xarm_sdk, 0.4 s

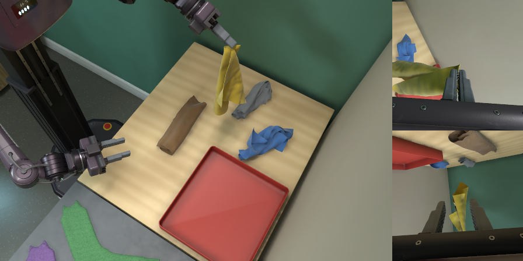R 389 -84 975, 52 82 -24, -84 54 0, 40. L 561 229 1259, 86 3 -51, 47 -45 76, 2. Base. Camera 817 -381 1957, -24 42 -88, 85 53 2
right.set_servo_cartesian([388.8, -84.4, 975.2, 179.8, 76.0, -122.7])
right.set_gripper_position(307)
left.set_servo_cartesian([561.3, 229.2, 1259.3, 124.1, -23.5, 77.0])
left.set_gripper_position(18)
base.move(0.0, 0.0, 0.0)

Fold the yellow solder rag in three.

right.set_servo_cartesian([389.1, -84.2, 975.2, 179.7, 76.0, -122.8])
left.set_servo_cartesian([552.8, 219.2, 1234.8, 123.7, -25.4, 74.0])
left.set_gripper_position(0)
base.move(-0.1, -0.2, 0.0)
